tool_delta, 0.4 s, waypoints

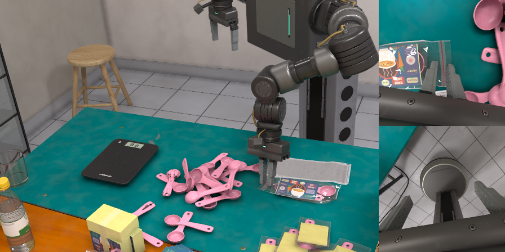R 54 719 1786, 0 100 0, -50 0 86, 110. L 132 946 1283, -10 96 -26, -77 9 63, 16. Camera 962, -5 50 86, 100 9 0

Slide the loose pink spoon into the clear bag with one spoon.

R500500500 L501502496500500501501
